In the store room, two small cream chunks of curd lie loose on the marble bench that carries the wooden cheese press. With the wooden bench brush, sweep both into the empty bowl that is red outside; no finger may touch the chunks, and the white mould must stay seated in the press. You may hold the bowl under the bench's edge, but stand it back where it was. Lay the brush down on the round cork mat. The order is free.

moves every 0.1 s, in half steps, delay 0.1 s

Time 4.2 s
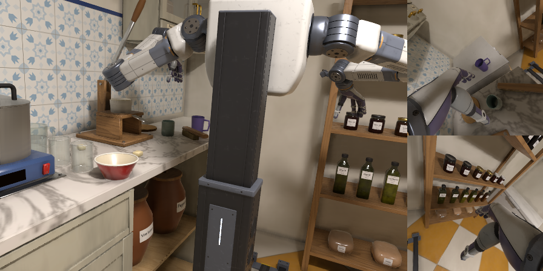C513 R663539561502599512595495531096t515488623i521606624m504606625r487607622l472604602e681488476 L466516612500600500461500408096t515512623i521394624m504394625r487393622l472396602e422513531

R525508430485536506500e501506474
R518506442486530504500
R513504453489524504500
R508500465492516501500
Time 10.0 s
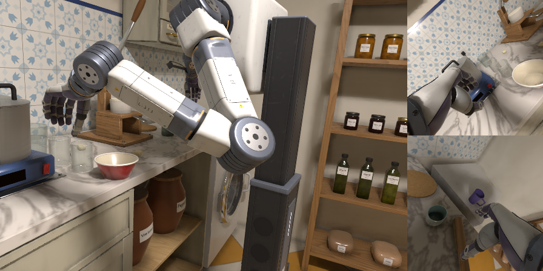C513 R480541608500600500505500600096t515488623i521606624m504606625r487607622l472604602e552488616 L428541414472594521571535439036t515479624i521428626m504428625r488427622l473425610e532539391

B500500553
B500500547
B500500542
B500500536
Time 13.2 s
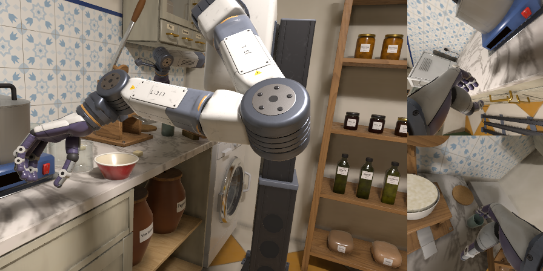C513 R449541589500600500481500598096t515488623i521606624m504606625r487607622l472604602e520488615 L428560384481590461598518495036t515479624i521428626m504428625r488427622l473425610e529517354

L482494534490508531500e457454461
L487494544494516532500e456452466
L494494550499522533500e456450468
L504494558503526531500e455450470
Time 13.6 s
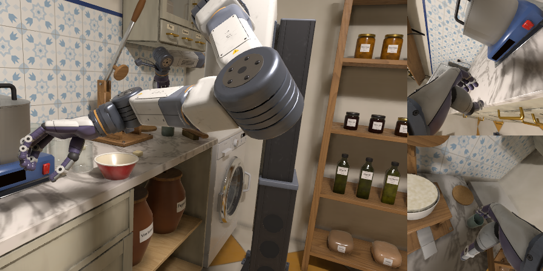C513 R449541589500600500481500598096t515488623i521606624m504606625r487607622l472604602e520488615 L424558393458581460590540484036t515479624i521428626m504428625r488427622l473425610e520507347

L513496563508530525500e452452476
L521498565512534520500e454454480
L533498567514536517500e454454483
L541500566515538513500e458456485
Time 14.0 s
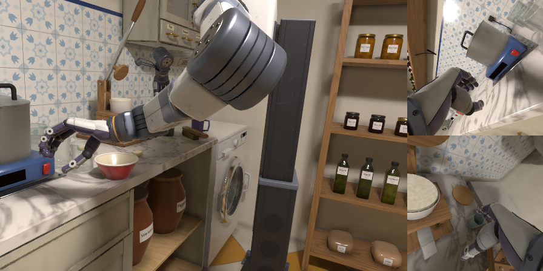C513 R449541589500600500481500598096t515488623i521606624m504606625r487607622l472604602e520488615 L428557407437575478577555468036t515479624i521428626m504428625r488427622l473425610e510498342

L548502561516538509500e458458488
L553504558517538504500e457462492
L557504550517536499500e461464496
L558504543515534497500e464466496
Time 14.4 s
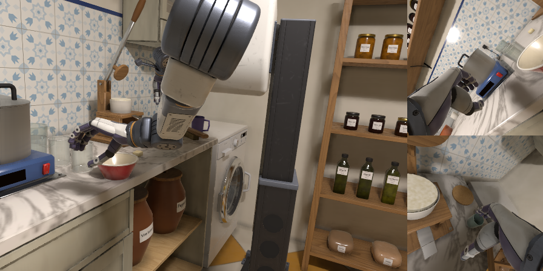C513 R449541589500600500481500598096t515488623i521606624m504606625r487607622l472604602e520488615 L439558420432573504564562455036t515479624i521428626m504428625r488427622l473425610e502490340

L557504538515530494500e469472497
L554502529514526493500
L550502524511524493500
L541502519508520494500
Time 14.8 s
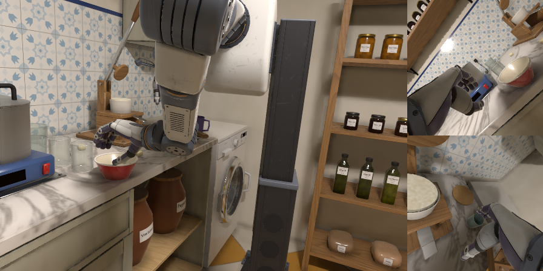C513 R449541589500600500481500598096t515488623i521606624m504606625r487607622l472604602e520489615 L451558428438574525557564449036t515479624i521428626m504428625r488427622l473425610e497485340

L534502513506516492500
L524500509505510494500
L515500504503506497500
L506500502
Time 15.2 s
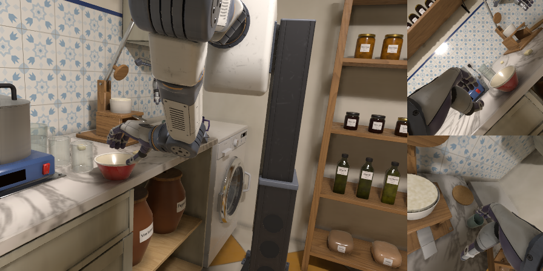C513 R449541589500600500481500598096t515488623i521606624m504606625r487607622l472604602e520489615 L457559430443576532555564447036t515479624i521428626m504428625r488427622l473425610e494482340

hold
hold
R507504504500506500500t500503501i500497501m500496500r500496500l500498501 L500502513e507514501
R515508507500512500500t500512501i500488501m500488500r500488500l500491505 L498506530e530538502
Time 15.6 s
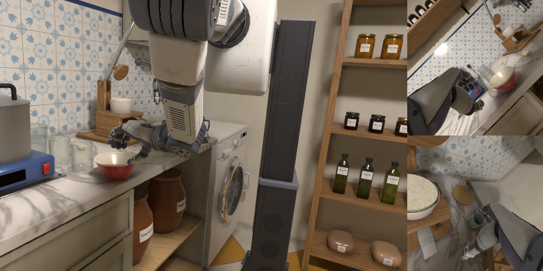C513 R450541590500600500483500599096t515489624i521604625m504604625r488604622l472603603e520488615 L457559432443576532555564447036t515479624i521428626m504428625r488427622l473425610e495483340

R527514512500522500500m500488500r500488500 L497508553e563570506
R537518518500530500500t500512500i500489500m500488500r500488500l501493503 L500512571e579594514
R544522522500534500500t500511500i500490500m500488500r500489500l501489503 L500512581e576608530
R546526523500536500500t500506500i500497500m500498500r500494500l500494502 L497512581503502500500e563604540
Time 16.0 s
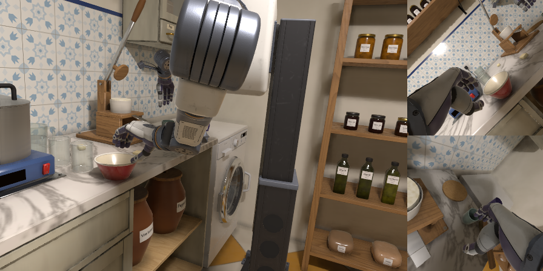C513 R457545593500600500502500600071t515504624i521590626m504590625r488590622l473591609e523489615 L456561445443576532555564447036t515479624i521428626m504428625r488427622l473425610e509502344

R543526523500538500500t501519500i500490500m500495500r500495500l499496501 L497510566
R543526523501538498500t500504500i500499500m500499500l499501499 L498508543
R546524523501540498500t501517498i500491499m500493499 L499504520
R547524521500540500500t499494500i500501500m500498500
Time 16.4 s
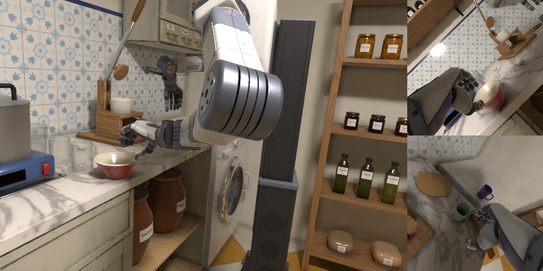C513 R466550598500600500530500596053t516516624i521583625m504585625r488585622l473583611e528489616 L456563455444576533555564447036t515479624i521428626m504428625r488427622l473425610e516514350

R547524521500538500500
R546526523500538500500
R546526523500538500500
R546526523498538499500
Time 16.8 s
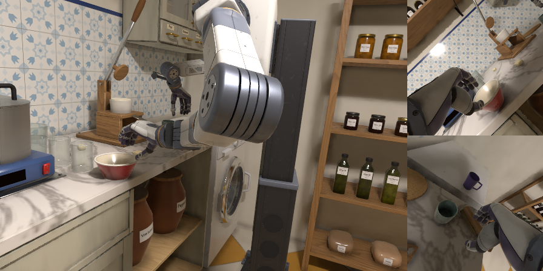C513 R476556602499600500555500583059t515510625i521584626m504584625r488585622l473583611e533488616 L456563455444576534555565447036t515479624i521428626m504428625r488427622l473425610e516514350

R546524523498538499500
R546524523500536500500
R548526524500532500500
R548526524501528498500
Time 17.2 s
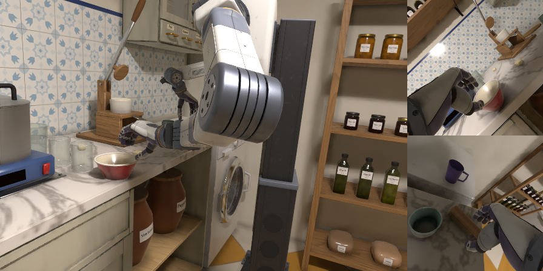C513 R486561607500600500575500566059t514510625i521584626m504584625r488585622l473583611e539486617 L456563455444576534555565447036t515479624i521428626m504428625r488427622l473425610e516514350

R541522519501520498500
R530516514500510500500
R516508509
hold
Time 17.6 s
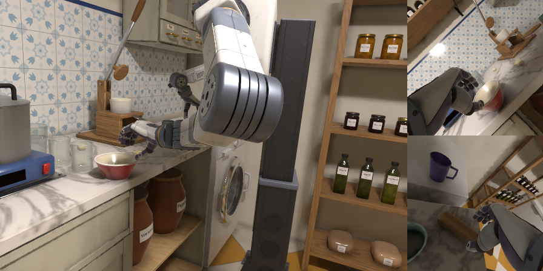C513 R493565611500600500581500559059t514510625i521584626m504584625r488585622l473583611e543484617 L456563455444576534555565447036t515479624i521428626m504428625r488427622l473425610e516514350

hold
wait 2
R500508500500502500500 L500510500
R500520500 L497522500
R500534500500502500500 L493536502499500502500
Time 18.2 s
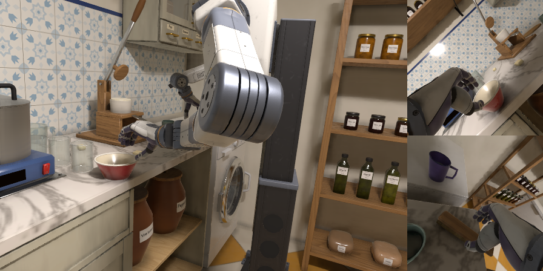C513 R493566610500600500581500558059t514510625i521584626m504584625r488585622l473583611e542485617 L456564455444576533555564447036t515479624i521428626m504428625r488427622l473425610e516515350

R499542502500502500500 L489546504
R499542502 L488548508
R500538500 L489544509
R500528500 L494534508
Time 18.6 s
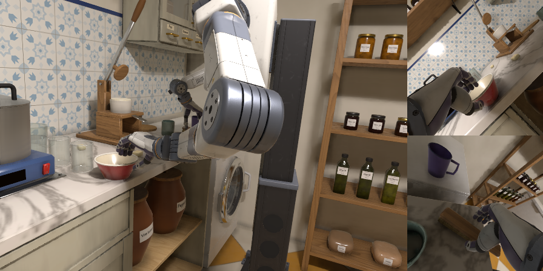C513 R493574611500600500582500557059t514510625i521584626m504584625r488585622l473583611e540489616 L454573456443575533555565447036t515479624i521428626m504428625r488427622l473425610e518521354

R502518501 L496522505
L496512502
hold
R498500499
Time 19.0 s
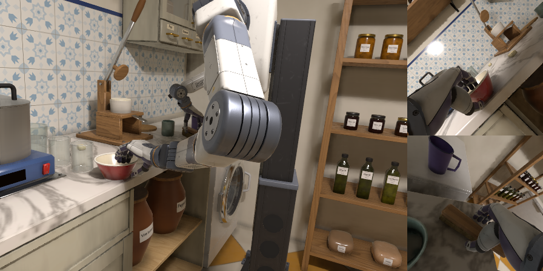C513 R493577611500600500582500557059t514510625i521584626m504584625r488585622l473583611e540490616 L453578457443575533555565447036t515479624i521428626m504428625r488427622l473425610e518523356

Rt501504500i500496500m500495500r500495500l499503498 Lt500495500i500506500m500505500r500505500l500503500
R500500500l499503498
Rt500504500i500495500m500495500r500495500l499503498 Lt500495500i500506500m500505500r500505500l500504500
Rt500504500i500495500m500495500r500495500l499503498 Lt500496500i500506500m500505500r500505500l500504500
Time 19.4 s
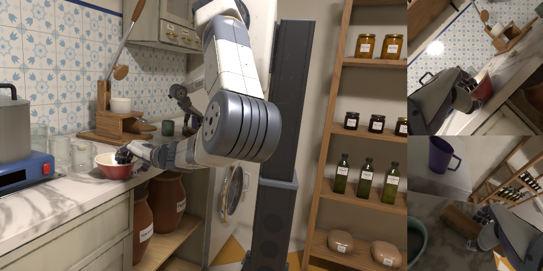C513 R493577611500600500582500557051t515513625i521580626m504579625r488580622l473583611e540490616 L453578457443575533555565447026t515474624i521433626m504433625r488432622l473428610e518523356

Rt500504500i500495500m500495500r500495500l499503498 Lt500496500i500506500m500505500r500505500l500504500
Rt500504500i500494500m500495500r500495500l499503498 Lt500496500i500506500m500505500r500505500l500505500
Rt500504500i500494500m500495500r500495500l499508498 Lt500496500i500506500m500505500r500505500l500505500
Rt500504500i500494500m500495500r500495500 Lt500496500i500506500m500505500r500505500l500506500
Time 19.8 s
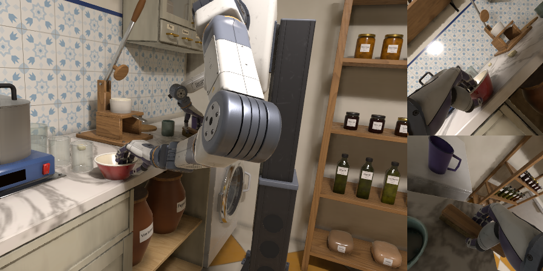C513 R493577611500600500582500557040t515518625i521574626m504573625r488574622l473584611e540490616 L453578457443575533555565447015t516469624i521440626m504439625r488438622l473434610e518523356

Rt500505500i500499500m500495500r500495500 Lt499496500i500506500m500505500r500505500l500506500
Rt500505500m500495500r500495500 Lt499496500i500502500m500505500r500505500l500506500
Rt500505500m500495500r500495500 Lt500495500i500501499m500505500r500505500l500506500
Rt500507498i500494499m500498499r500495500 Lt500495500m500506500r500506500l500506500
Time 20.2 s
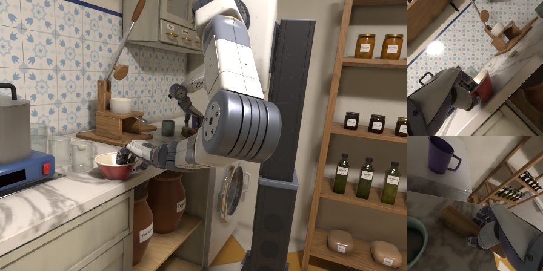C513 R493577611500600500582500557034t515521625i521572626m504569626r488568622l472590609e540490616 L453577457443575533555565447005t515465624i521444626m504445626r487444622l472441610e518523356

Rt502523493i500485496m500494497r500497499l500499500 Lt500495500r500501499l500506500
Rt503537486i499479494m500490496r500494498l500498501 Lt501492497i500506498m500502498r500503499l500506499
Rt503539484i499479493m500489496r500494498l500498501 Lt503477490i499515495m500505496r501504498
Rt503539484i499478493m501488496l500497501 Lt505465481i498522490m501509494r501505498l501502499
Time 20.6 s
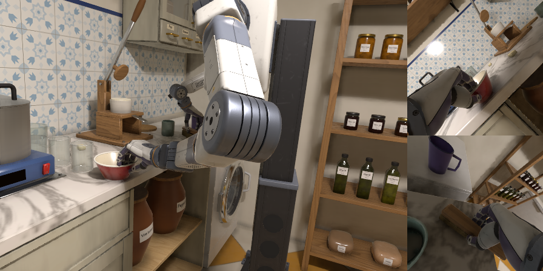C513 R493578611500600500582500557030t516524624i520569625m504568625r487567622l472589609e540490616 L453577457443575533555565447001t515462624i521445625m504448625r487447622l472447609e518523356

Rl501499500 Lt505463479i498522489m501509495r501505498l502502500
Lt504463479i498523489m501510495
Rt502538484
Ll501502499
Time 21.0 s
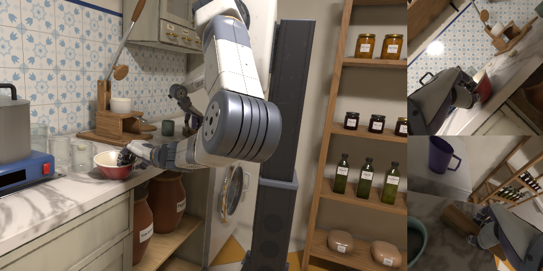C513 R493577611500600500582500557029t516524624i520570625m504568625r487567622l473585610e540490616 L453578457443575533555564447000t516460623i520445625m505448625r488448621l472448610e518523356

Lt503465480
hold
hold
R500496500 L500496500
R498488499 L502488501
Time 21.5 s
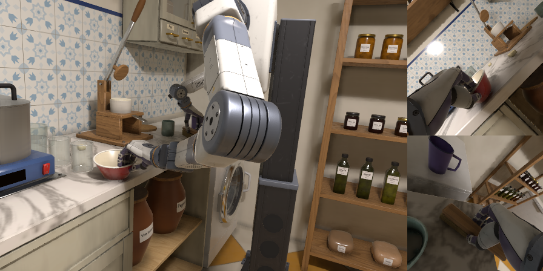C513 R493577611500600500582500557029t516524624i520570625m504568625r487567622l473585610e540490616 L453578457443575533555564447000t516460623i520445625m505448625r488448621l472449609e518523356

R500478494500498500500 L506478500t502468483l502500500
R498470480500490500500 L522468502500502500500t500475488i500518492m499507496r500502499l501500500
R495466462500482500500 L542464506500506500500m499507497
R489472441500474500500t501538485r501494498 L569472511500510500500l500499500
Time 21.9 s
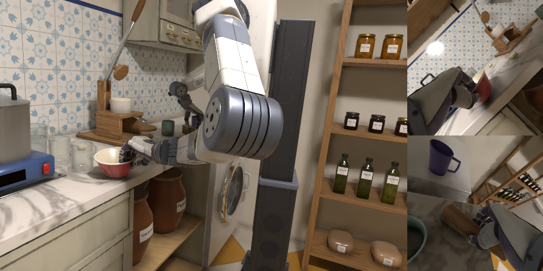C513 R492572607500600500578500563029t516524624i520570625m504568625r487567622l473585610e540488616 L457572458444576534554564445000t517461624i521445626m504449625r488448621l473449609e519520354

R485480427500468500500e477512499 L588484514500514500500t500471486i498520491m501507496r500503499
R479488420500462500500 L596498516500516500500t501468483i498521490m501509495
R474492418500460500500 L597510519502518501500t501464480i497523489r501505498l500501500
R470498420498462499500 L591526522503518500500i496521490r501506497
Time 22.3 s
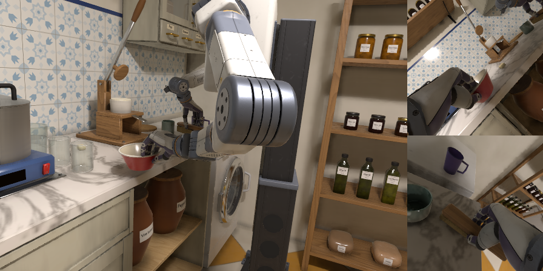C513 R489569593500600500562500579029t516524624i520570625m504568625r488567621l473585610e534493615 L474570460448576538549564440000t517461624i522446626m503448625r487447622l473448609e523516352

R466502422500462500500t500538484r501495499 L584542524501516498500i498522489
R461504425500460500500 L573558528500516500500i498523489l500501500
R460504427500460500500e434534479 L562570531500516500500
R454504430500460500500e424520478 L550576540501514498500
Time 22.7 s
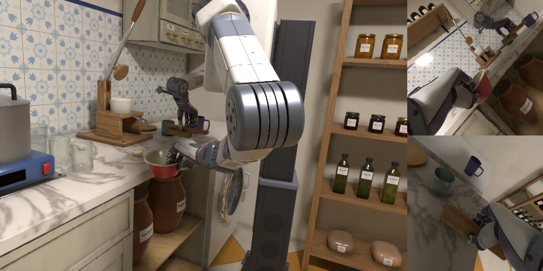C513 R481569576500600500537500593029t516524624i520569625m504568625r488567622l473585610e522502611 L492580466452576545541564435000t517460624i521445626m502449625r488448621l473449609e526522356

R450504432499462502500e418510476 L538574551501514498500
R447504435497462500500e422508471 L533568564500512500500
R445502438500462500500e426508470 L532562571500510500500t500465480i497523488r501504498l501501499
R441500440500460500500 L535554574
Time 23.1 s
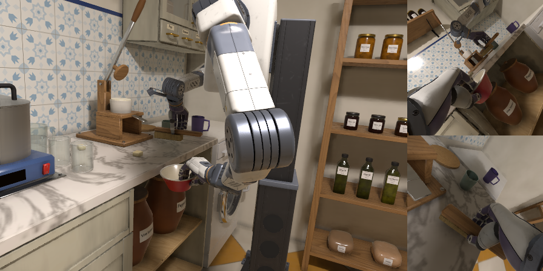C513 R471570562500600500509500600029t515524624i520569625m504568625r488567622l473585610e505505605 L500595478457576549536564432000t517460624i522445626m502449625r488448621l473449609e528534368

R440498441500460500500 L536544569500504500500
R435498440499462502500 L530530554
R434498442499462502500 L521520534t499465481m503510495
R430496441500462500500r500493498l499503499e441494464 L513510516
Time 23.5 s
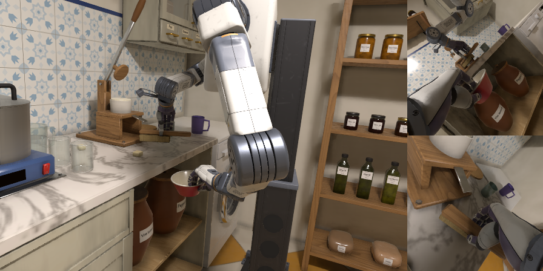C513 R458570550500600500481500598029t515524624i520569625m504568625r488567622l473585610e493506598 L507604491458576550534564431000t517461624i522445626m502449625r488448621l473450608e531542379

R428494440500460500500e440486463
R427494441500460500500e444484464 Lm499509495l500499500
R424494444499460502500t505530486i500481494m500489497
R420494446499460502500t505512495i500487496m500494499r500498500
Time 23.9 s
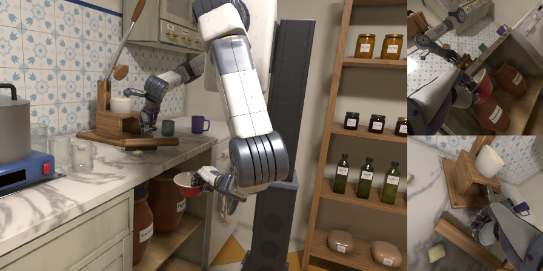C513 R442569537500600500453500588000t514551615i520556622m505558622r488561620l473585610e481504590 L508605492458576550534564431000t517461624i522446626m505449625r488447621l473449608e531542380

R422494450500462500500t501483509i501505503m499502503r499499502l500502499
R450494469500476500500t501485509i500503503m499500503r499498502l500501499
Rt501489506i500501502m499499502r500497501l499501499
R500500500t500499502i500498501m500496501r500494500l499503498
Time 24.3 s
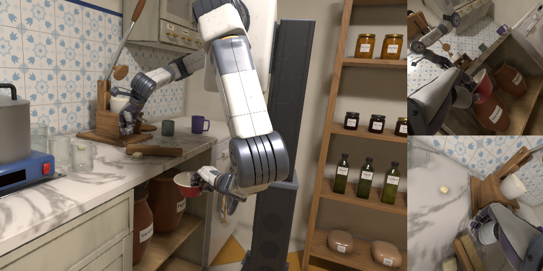C513 R429567529501600500435500576006t515537624i521558625m504558625r487559622l473582611e475502585 L507605492458576550534564431000t517461624i522446626m504449625r488447621l473449608e531542380

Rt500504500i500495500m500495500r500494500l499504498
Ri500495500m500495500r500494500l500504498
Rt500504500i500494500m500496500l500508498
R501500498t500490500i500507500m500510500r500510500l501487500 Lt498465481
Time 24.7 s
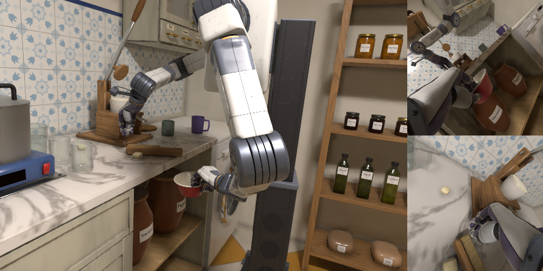C513 R430568529500600500435500576000t515541624i521554626m504552625r488553622l473582611e475502585 L508605492458576550534564431000t517461624i522446626m504449625r488447621l473449608e531542380

R511500499500506497500t500478500i501521499m500522500r500521500l500494499
R524500497502512494500t500478500i500522500r499519500l500496498
R542500494502520491500t500485500i500516500m500515500r500510499
R555498491502526488500i499506500r500507499e489502485
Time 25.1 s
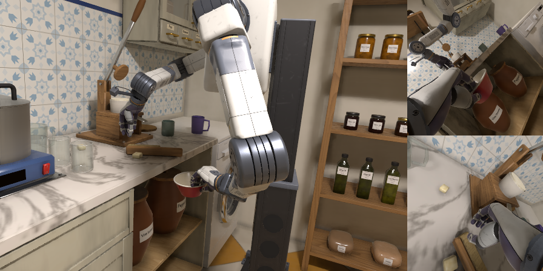C513 R433568529503600501440501580036t515521625i522573626m504572625r487571622l472577610e475504584 L508605492458576550534564431000t516461624i522446626m504449625r488447621l473449608e531542380

R563500490503530484500e479488482
R564498489504532485500e474482478
R566500490504534485500e477482481
R570500491504534483500e479482482
